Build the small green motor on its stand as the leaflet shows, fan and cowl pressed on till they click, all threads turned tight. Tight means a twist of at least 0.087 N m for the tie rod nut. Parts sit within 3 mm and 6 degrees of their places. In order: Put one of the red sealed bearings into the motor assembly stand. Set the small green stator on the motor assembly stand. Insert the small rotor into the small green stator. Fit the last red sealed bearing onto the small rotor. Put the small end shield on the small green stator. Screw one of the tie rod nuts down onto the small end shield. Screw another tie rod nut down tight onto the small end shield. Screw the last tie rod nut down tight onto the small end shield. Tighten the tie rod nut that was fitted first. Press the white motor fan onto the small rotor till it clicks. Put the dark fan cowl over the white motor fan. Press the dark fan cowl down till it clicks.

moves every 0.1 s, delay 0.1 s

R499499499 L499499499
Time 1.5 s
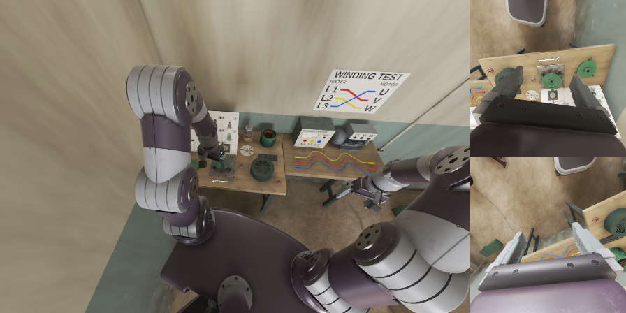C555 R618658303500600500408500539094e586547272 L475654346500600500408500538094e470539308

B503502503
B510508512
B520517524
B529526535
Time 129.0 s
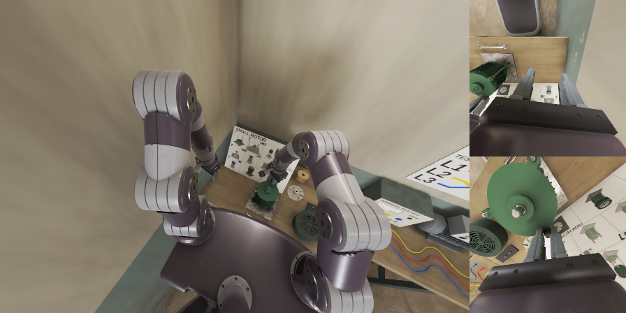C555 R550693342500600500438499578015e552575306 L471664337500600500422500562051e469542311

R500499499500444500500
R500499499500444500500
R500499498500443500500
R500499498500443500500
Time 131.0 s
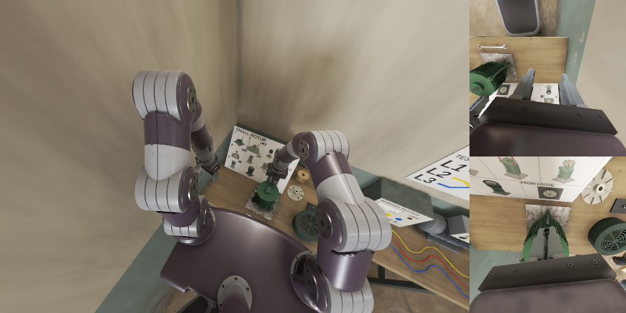C555 R551692342500600500597500475009e552575306 L471664337500600500422500562051e470542311

R501499499500545500500
R501499499500554500500
R501499499500556500500
R501499499500556500500
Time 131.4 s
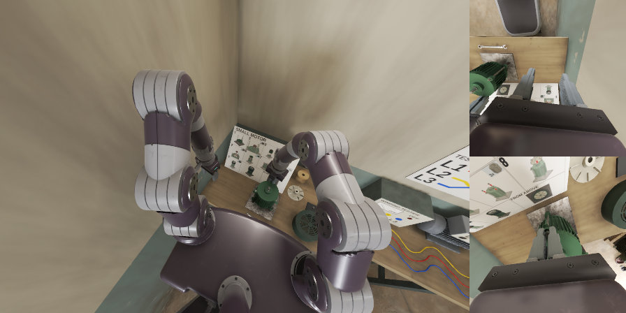C555 R551693342500600500568500427009e552575306 L471664337500600500422500562051e470542311

R501499499500556500500
R501499499500556500500
R501499499500555500500
R501499498500556500500
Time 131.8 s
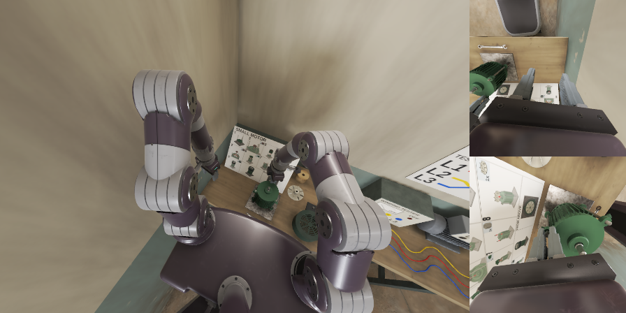C555 R551693342500600500489500401009e552575306 L471664337500600500422500562051e470542311

R501499498500556500500
R501499498500556500500
R501499498500556500500
R501499498500556500500
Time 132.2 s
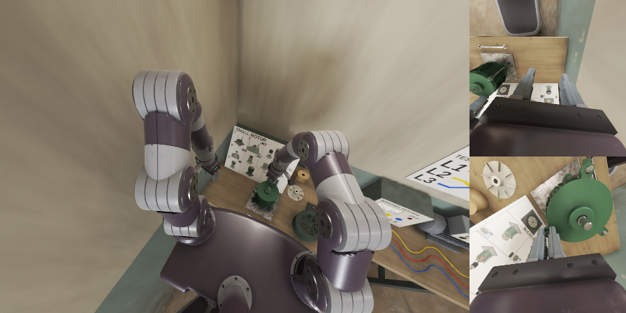C555 R551693342500600500418500443009e552575306 L471664337500600500422500562051e470542311

R501499498500556500500
R501499498500556500500
R501499498500556500500
R501499498500555501500
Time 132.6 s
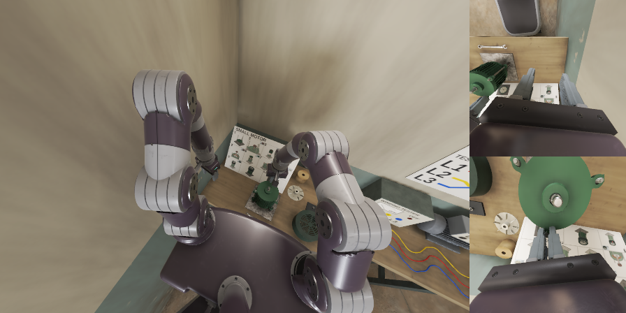C555 R551693342500600500403500525009e552575306 L471664337500600500422500562051e470542311

R501499498500555501500
R501499498500555500500
R501499498500556500500
R501499499500556500500
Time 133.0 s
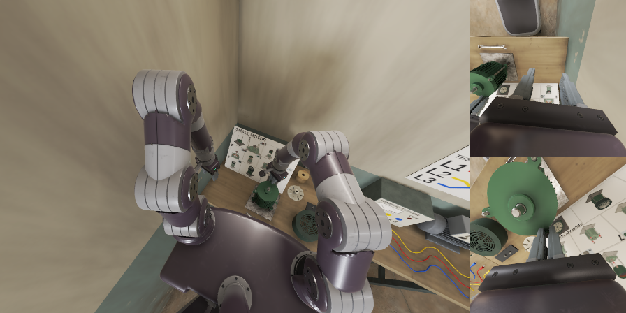C555 R551693342500600500455500589009e552575306 L471664337500600500422500562051e470542311

R500499499500556500500
R500499499500556500500
R501499499500552500508
R501499499500532500500
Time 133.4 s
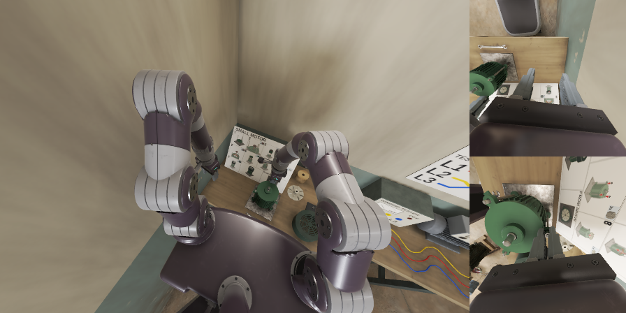C555 R550693342500600500539500592009e552575306 L471664337500600500422500562051e469542311

hold
R500500498501501500500
hold
R500499499
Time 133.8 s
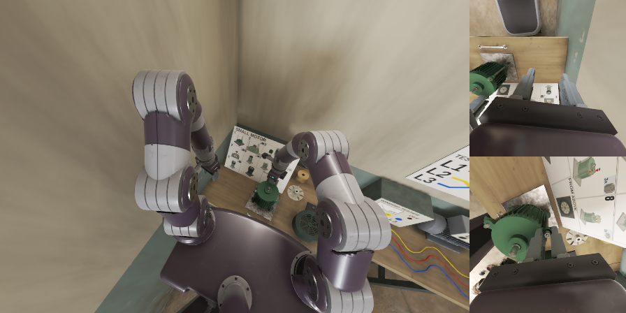C555 R551693342500600500563500578017e552575306 L471664337500600500422500562051e469542311

hold
hold
hold
R500492498
R501485498
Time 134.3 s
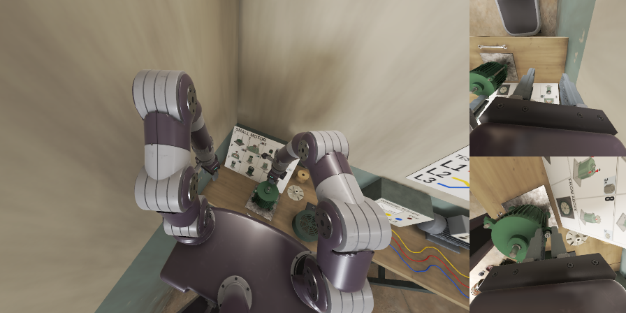C555 R551693342500600500563500578017e552575306 L471664337500600500422500562051e469542311

R503478498500497500500
R506475496500492500503
R510482495500488500500
R513493494500485500500
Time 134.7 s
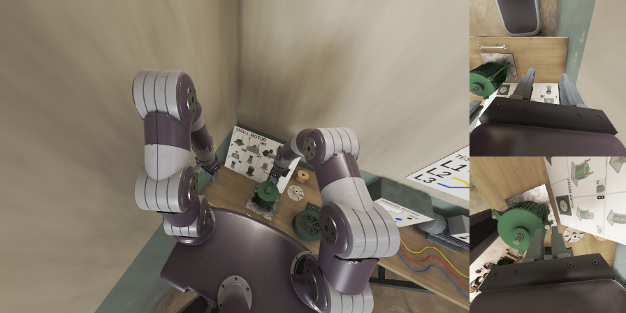C555 R552684341500600501558499581020e553568303 L471664337500600500422500562051e470542311

R518502492499477500500 L501499499
R524508489499469500500
R531513486500461500500
R536515484501455499500
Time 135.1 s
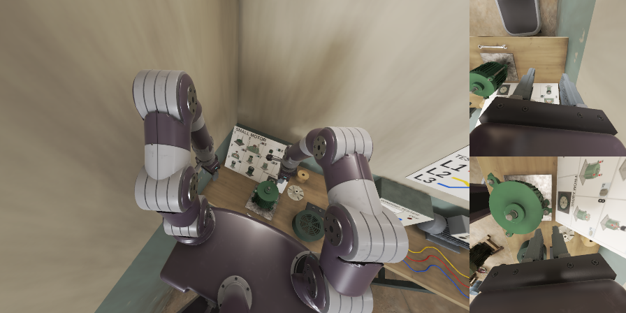C555 R560684338500600500527500596020e558567302 L472664337500600500422500562051e470542311

R538515483501452499500
R539516482500450499500
R538516483500451499500
R538515484500451499500
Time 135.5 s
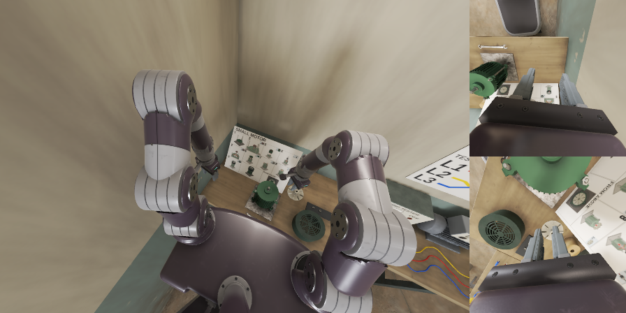C555 R576691331499600500457499590020e569571301 L471664337500600500422500562051e469542311

R539516483500450499500
R539516483500450499500
R538515483500451499500
R539515483500451499500
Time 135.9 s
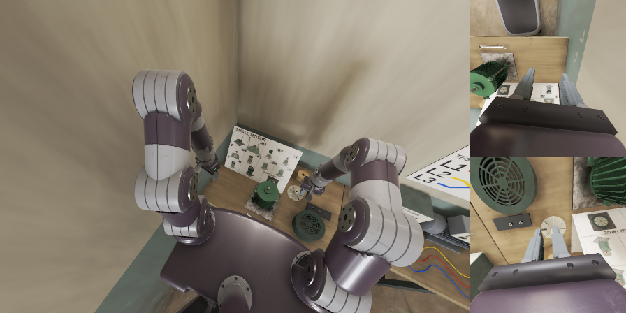C555 R592699324499600500407499536020e581577300 L471664337500600500422500562051e469542311

R539516483500450499500
R538516484500450499500
R536514485500454499500
R534513485501457499500
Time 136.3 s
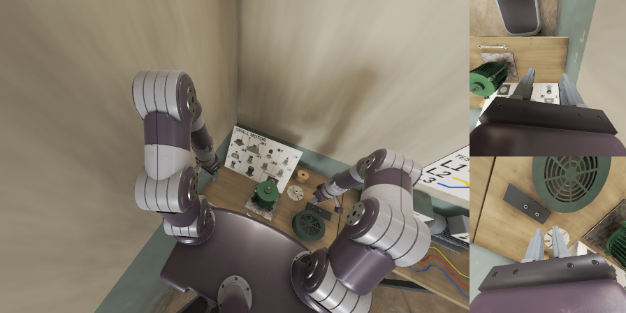C555 R609706317499600500407499462020e594584296 L471664337500600500422500562051e469542311

R527512488501465498500
R521513491500473498500
R514517494500480499500
R510522495500486499500
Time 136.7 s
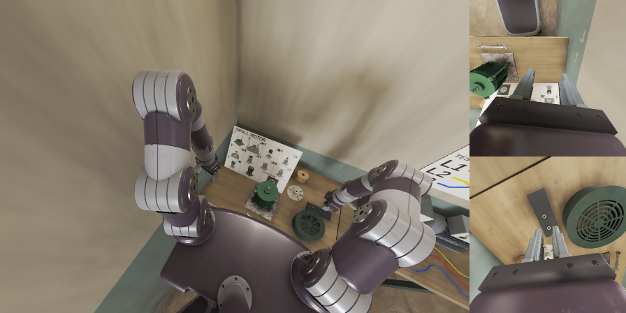C555 R621712312499600500440500420020e602591292 L471664337500600500422500562051e469542311

R505521498500493499500
R502516499
R500510499
R499506499
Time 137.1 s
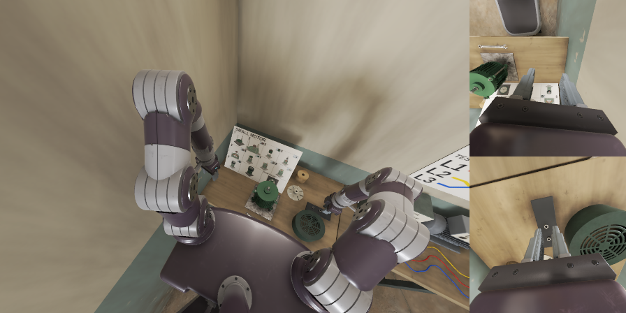C555 R624721311500600500452500412020e605599292 L471664337500600500422500562051e469542311

R499503500
hold
R499500499
hold
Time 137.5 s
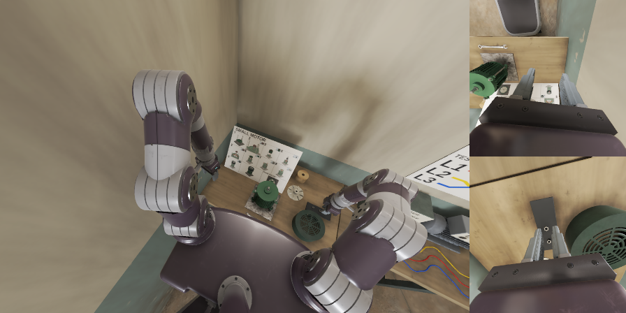C555 R624724311500600500452500413020e605601292 L471664337500600500422500562051e469542311

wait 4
R499499500
hold
hold
R499499499
hold
hold
R499504501500501500500
R498510503500502500500
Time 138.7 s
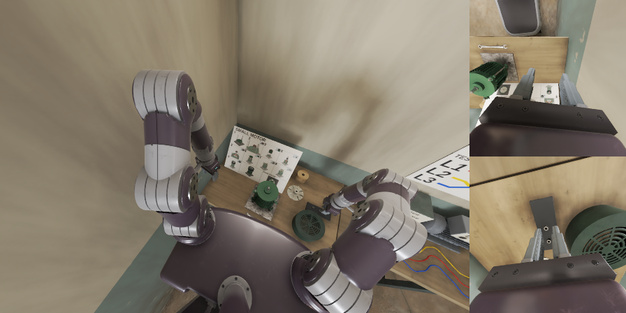C555 R624724311500600500451500413020e605601292 L471664337500600500422500562051e469542311

R497515504500502500500
R497518503500502500500
R498516502
R499511500
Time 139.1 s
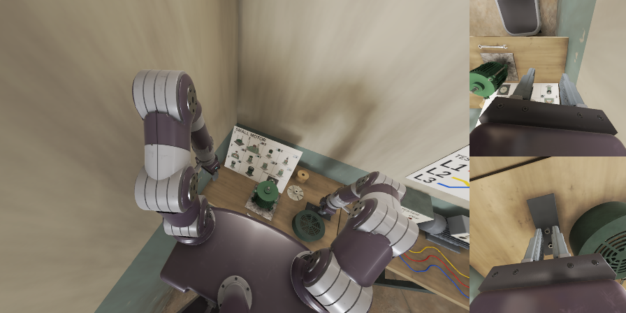C555 R623731312499600499449499414020e605608294 L471664337500600500422500562051e469542311

R499505499
R500501499
hold
R499499499501500500480
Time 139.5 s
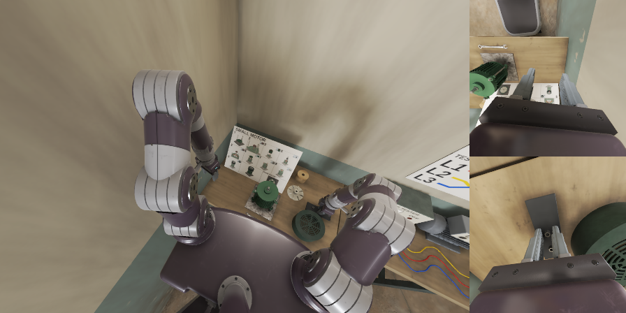C555 R623734312500600500449499414020e605611294 L471664337500600500422500562051e469542311

hold
hold
hold
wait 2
R500492500
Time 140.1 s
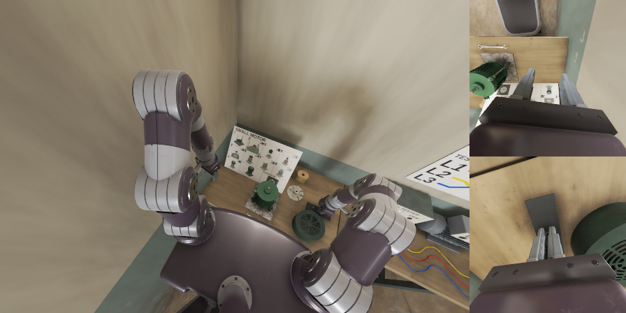C555 R623734312500600500449500414009e605611294 L471664337500600500422500562051e469542311

R499484500
R495473499500497500500
R490464499500493500500
R480465499499486500500
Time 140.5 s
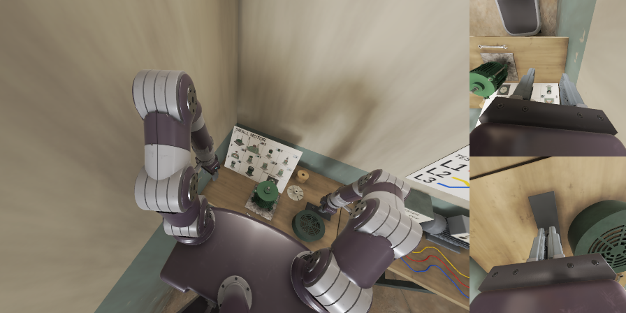C555 R622725313500600501451501413009e604604294 L471664337500600500422500562051e469542311

R470469500499478500500
R459470500499471500500
R451468500499465501500
R449468500500463501500e468465507 Le500500499
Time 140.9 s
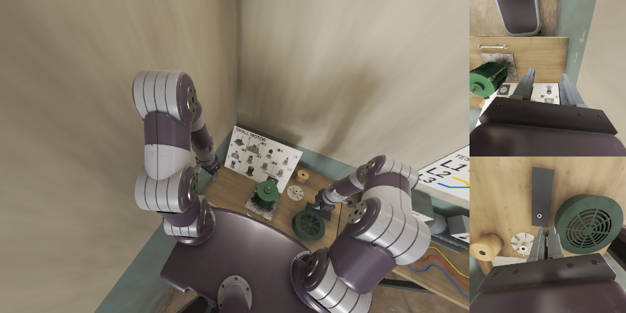C555 R607711313501600500486500401009e596589295 L471664337500600500422500562051e469542311

R447467500500462501500
R447466500499461501500
R447466499499461501500
R447466500500461501500
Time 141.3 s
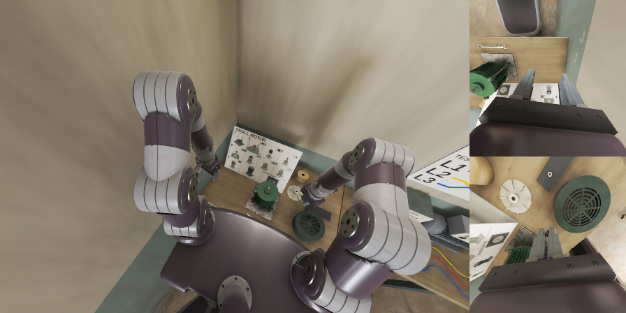C555 R585696314501600500543500410009e580573297 L471665337500600500422500562051e469543311

R447466500500461501500
R449468500499463501500
R454472499499467501500
R463478499499473501500
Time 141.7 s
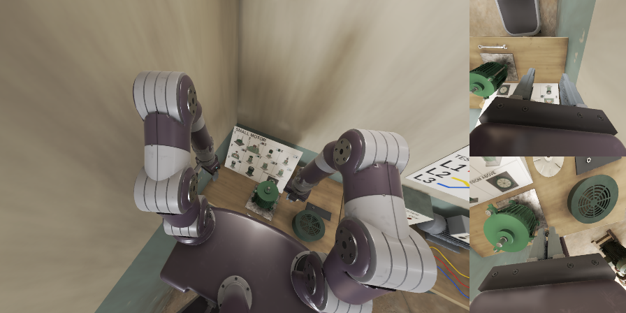C555 R563682314501600500584499446009e562560293 L471665337500600500422500562051e470543311

R472486499500479501500
R481499499500485501500
R487510500500490501500
R493515500500495501500
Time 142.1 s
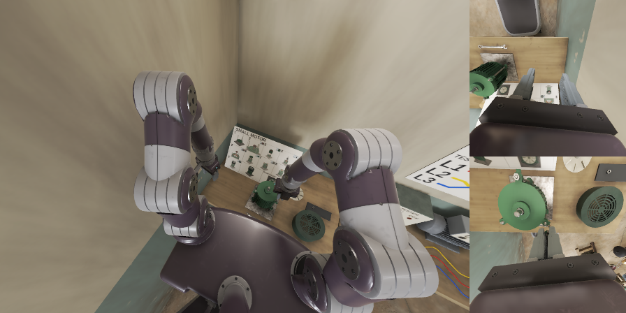C555 R552679314501600500596499473009e553556289 L472665337500600500422500562051e470543311

R497515499
R500511499
R500506499
R500502498
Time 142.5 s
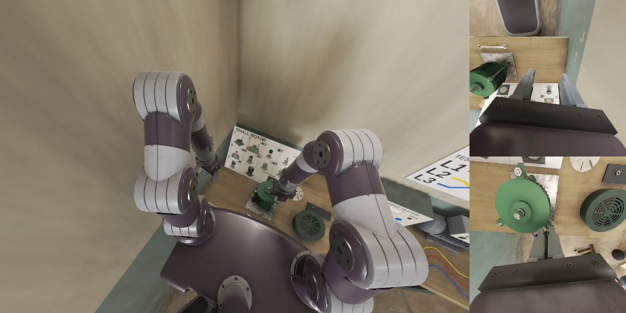C555 R551685314500600500597500475009e552561293 L471665337500600500422500562051e470543311

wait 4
R501500499
hold
hold
hold
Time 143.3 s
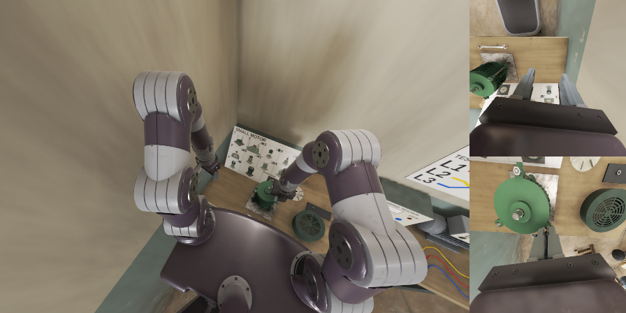C555 R551685314500600500597500475009e552561294 L471665337500600500422500562051e470543311

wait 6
R501501498
R501503498
R500504498
R500505498
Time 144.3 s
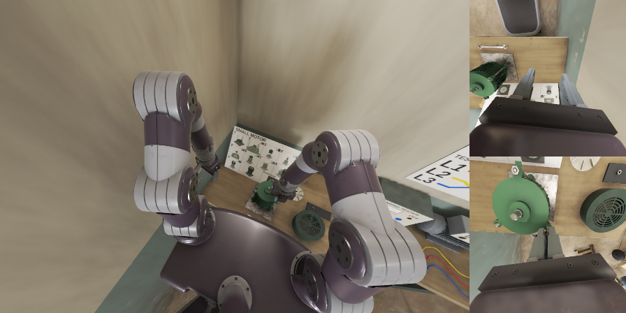C555 R551687314500600500597500475009e552562294 L471665337500600500422500562051e470543311

R500505498
R500504499
R500504499
R500504499
